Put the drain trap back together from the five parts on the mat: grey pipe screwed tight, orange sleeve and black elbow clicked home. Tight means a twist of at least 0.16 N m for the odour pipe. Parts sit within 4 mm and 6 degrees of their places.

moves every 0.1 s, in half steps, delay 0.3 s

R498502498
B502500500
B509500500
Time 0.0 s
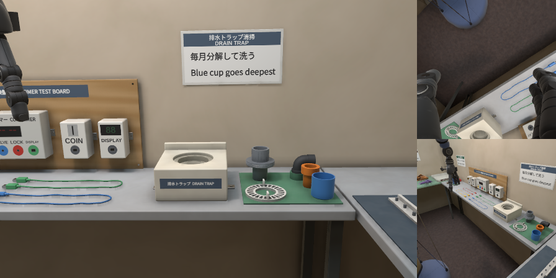C514 R408524402501600500426501567152t500408677i515590678m485590678e501405362

B517500500
B525499500
B533499500
B539499500
B543499500
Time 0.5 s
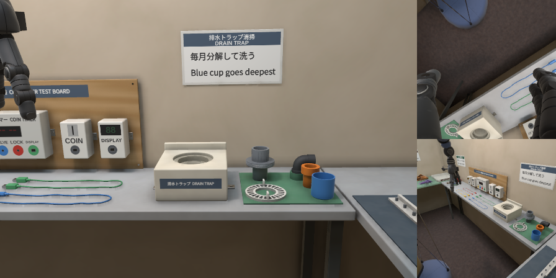C514 R411524405501600500426501567152t500408677i515590678m485590678e504405365

B546499501
B547499501
B546499500
B544499500
B541499500
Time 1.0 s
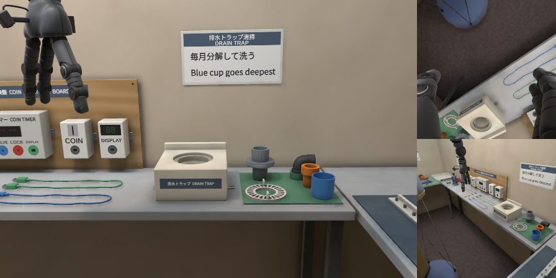C514 R427524422501600500426501567152t500408677i515590678m485590678e518405380

B536499500
B529500500
B521500500
B513500500
hold
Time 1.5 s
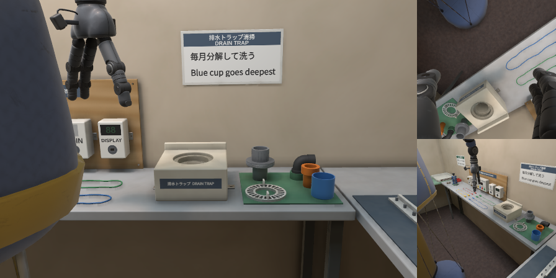C514 R442524438501600500426501567152t500408677i515590678m485590678e534405397

hold
R510504501500492500500t500501500i500499500m500499500
R527508505500484500500t500510500i500490500m500490500
R547514511500482500500t500512500i500488500m500488500
R560518514500482500500t500511499i500489499m500489499
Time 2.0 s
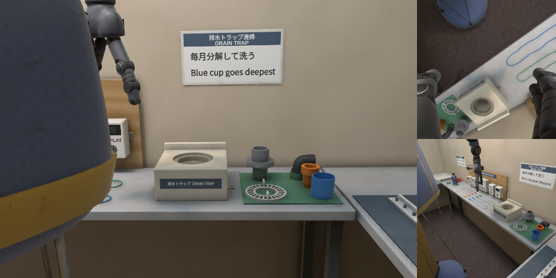C514 R444524440501600500425501566152t500408677i515590678m485590678e538404401

R570520515500482500500t500508499i500490499m500490499
R578520514500484500500t500507500i500489500m500489500
R582520513502484500500t500506500i500488500m500488500e551498466
R586522515502482500500t500506500i500488500m500488500
R586522517500482498500t500507500i500488500m500488500
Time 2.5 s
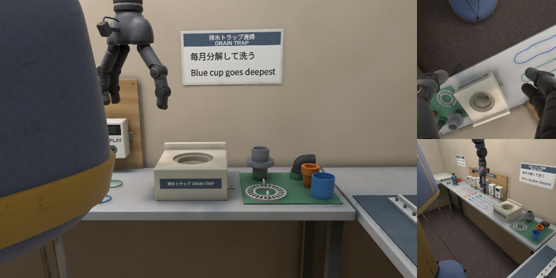C514 R460528444500600499415501553128t500423676i515574678m485574678e547406397

R586524517500482498500t500508500i500488500m500488500
R584524517500482500500t500508500i500488500m500488500
R584522517502482500500t500509500i500488500m500488500e541502467
R584522517502482498500t500509500i500488500m500488500e535500470
R582522517500482498500t500510500i500488500m500488500e531502473
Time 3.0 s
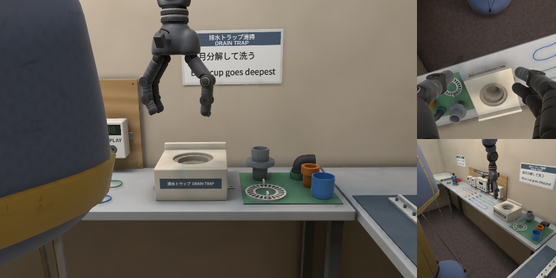C514 R483533448500600499407501538100t500434677i515556678m485556678e560407388

R584524517500482498500t500510500i500488500m500488500e533506472
R584522517502482500500t500510500i500488500m500488500e531506473
R585522519502484500500t500511500i500488500m500488500e529506475
R586524517500482498500t500512500i500488500m500488500
R586522517500482498500t500512500i500488500m500488500
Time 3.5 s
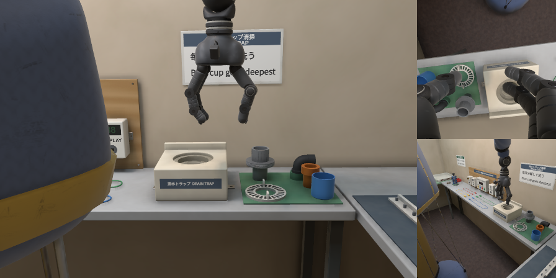C514 R507539452500600499402500521069t500447677i515539678m485539678e570408380

R582522517502482498500t500512500i500488500m500488500
R586524517502482498500t500512500i500494500m500494500
R584522517502482500500t500513500i500495500m500495500e515506486
R586522517500482500500t500513500i500496500m500496500
R584520517502482498500t500509500i500499500m500499500
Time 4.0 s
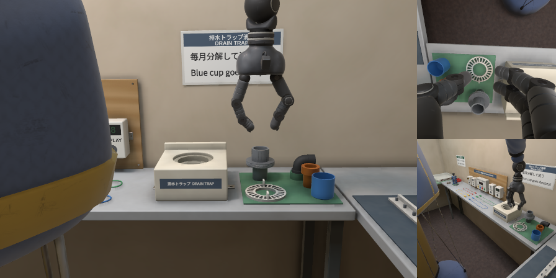C514 R531545457500600500400500504034t500465677i515522678m485522678e577410373

R584522517502484498500t500510496i500490497m500490497
R584522517500482498500t500503500i500499500m500499500
R584522517500482498500t500510496i500492497m500492497e502512502
R580522518502482498500t500520492i500486494m500486494e510524497
R570518515502482498500t500501500i500499500m500499500e517540494
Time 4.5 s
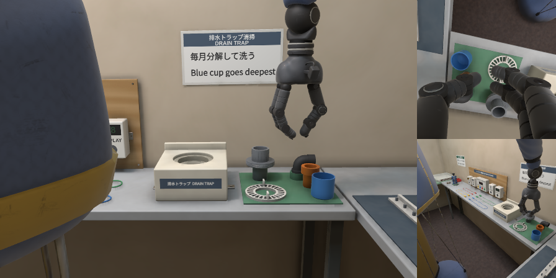C514 R555551461500600499401500488011t500481675i515515677m485515677e581413370

R562516512502482498500t500493504i500507503m500507503
R547512507500482498500i500510504m500510504
R531508507500484498500e500516504
R512504503502490498500e504518502
R502502500
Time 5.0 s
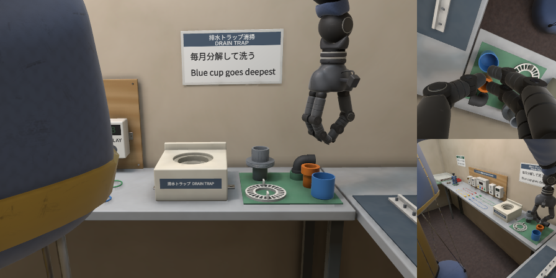C514 R575556465500600500404500471005t500485675i515513677m485513677e584419369

R496500498500500500500
hold
hold
hold
R498500500
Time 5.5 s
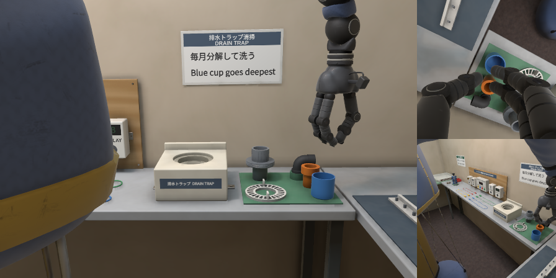C514 R578557466500600500406500465011t500482677i515516678m485516678e585421368

hold
R496500500
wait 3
R494512499
R492526499
R488538497
R487542495
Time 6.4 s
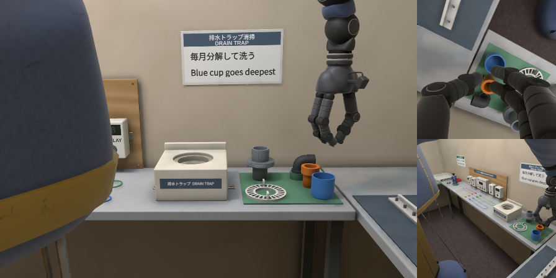C514 R578557466500600500406500465011t500482677i515516678m485516678e585421369

R487538495
R490528497
R492514499
hold
hold
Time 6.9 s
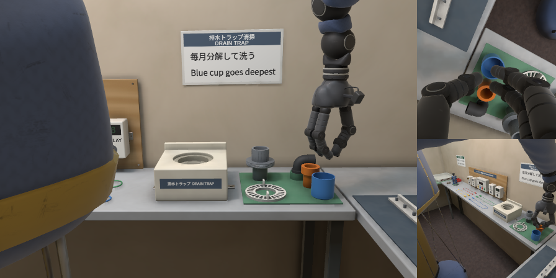C514 R575566465500600499406500465011t500482677i515516678m485516678e585427370

R498502498
hold
hold
hold
hold
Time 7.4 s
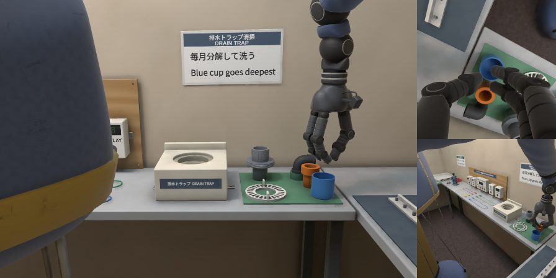C514 R575568465500600500406500465011t500482677i515516678m485516678e585428370

hold
R496510498
R496522498
R496532500
R498534500
R498530500
R498522498e502528502
R496516498e504528500
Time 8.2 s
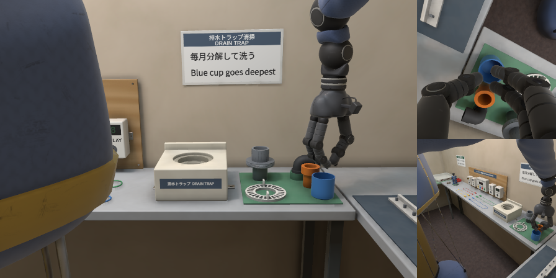C514 R575572465500600499406500465011t500482677i515516678m485516678e585431371

R498510500e506528497
R498506500
R498506498
hold
Rt500504500i500496500m500496500
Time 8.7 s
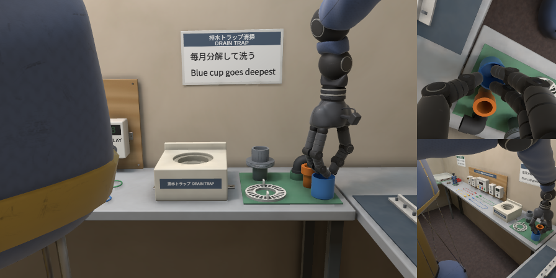C514 R575577465500600500406500465011t500482677i515516678m485516678e586438371

Rt500505500i500495500m500495500
Rt500505500
Rt500505500i500495500m500495500
Rt500499500i500495500m500495500
Rt500499500i500495500m500495500
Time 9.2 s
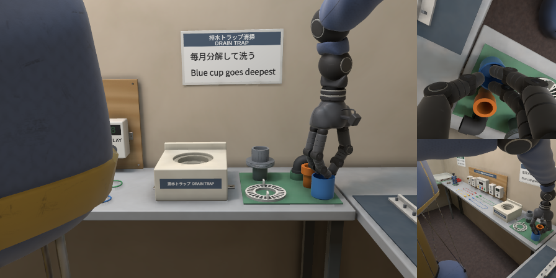C514 R575578465501600500406500465005t500486677i515513678m485513678e586438371

Rt500510496i500494497m500494497
Rt500524488i500485492m500485492
Rt500536478i500476485m500476485
Rt500536475i500473484m500473484
hold
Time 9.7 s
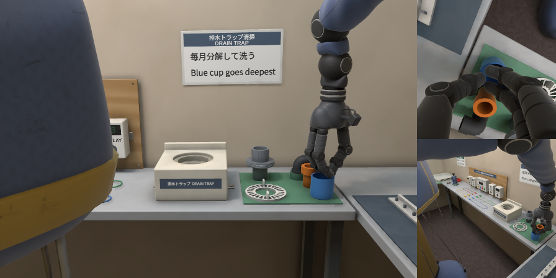C514 R575578465501600500406500465000t500490675i515506677m485506677e586438371

R498498500500498500500
R496486500500490500500
R492472501500482500500
R476464505500478500500
R457462509500478500500
R435460517500476500500
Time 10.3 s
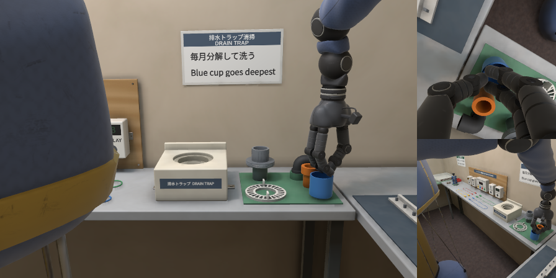C514 R575576465500600500408500460000t500491675i515506677m485506677e586437371

R418460523500476500500
R404464526500476500500e456468541
R402466527500478500500e452470543
R400468527498478500500
R400470527500476500500
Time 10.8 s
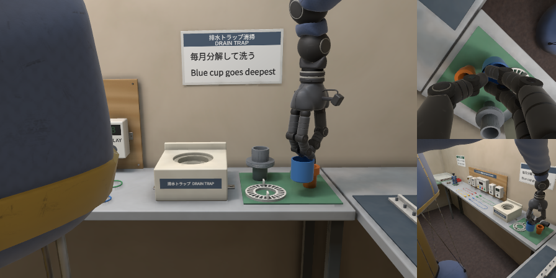C514 R560566469500600500419500442000t500491675i515506677m485506677e582429374

R400474527500476500500
R400476525500478500500
R396476527500478500500
R400478527500478500500e440484543
R398480527498476500500e434484543
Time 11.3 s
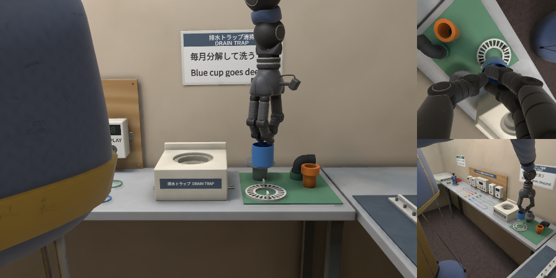C514 R534558477501600500433500425000t500491675i515506677m485506677e569422385

R398482527500476500500e432488543
R396488527500478502500e432492541
R402490527500478502500e434496539
R410496524500476500500
R425504518500478500500
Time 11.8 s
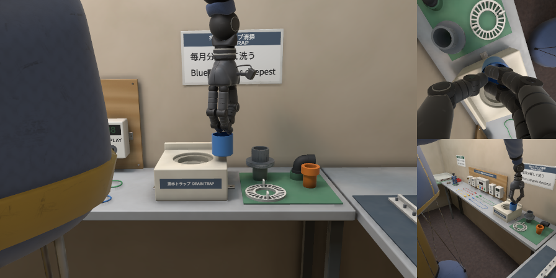C514 R507552484501600500451500413000t500491675i515506677m485506677e553418397

R447516512502478500500
R470528505502478500500
R486534501500476502500
R496534498500478502500e497528508
R502522498502488500500e504524504
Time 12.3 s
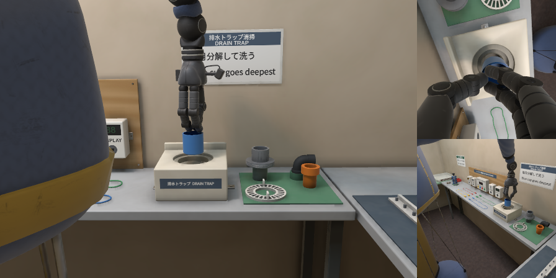C514 R488553490501600500470500405000t500491675i515506677m485506677e537417405

R500510498502496500500e502512502
Re502504500
hold
hold
R502500498
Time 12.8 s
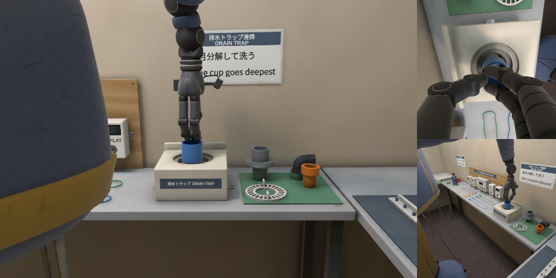C514 R487559490500600500482500402000t500491675i515506677m485506677e536422407

R504498500
R502502500
R500508498
R498512498
R498512498
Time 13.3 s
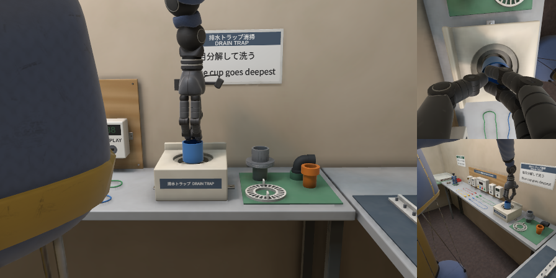C514 R488559490500600500482500402000t500491675i515506677m485506677e537422407

R498514498
R498514498
R498516498
R498516498
R498518498
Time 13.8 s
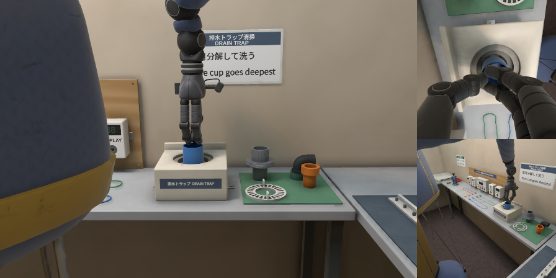C514 R488562490500600500482500402000t500491675i515506677m485506677e537424407

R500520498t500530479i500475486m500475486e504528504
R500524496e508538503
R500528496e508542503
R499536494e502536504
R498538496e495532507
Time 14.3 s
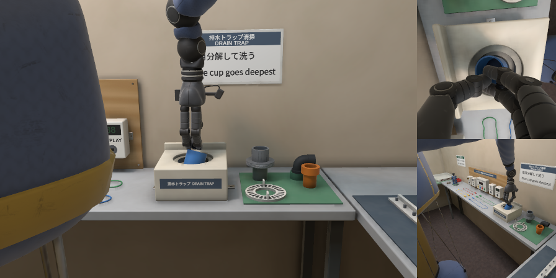C514 R488567490500600500482500402000t500497672i515503675m485503675e537428408

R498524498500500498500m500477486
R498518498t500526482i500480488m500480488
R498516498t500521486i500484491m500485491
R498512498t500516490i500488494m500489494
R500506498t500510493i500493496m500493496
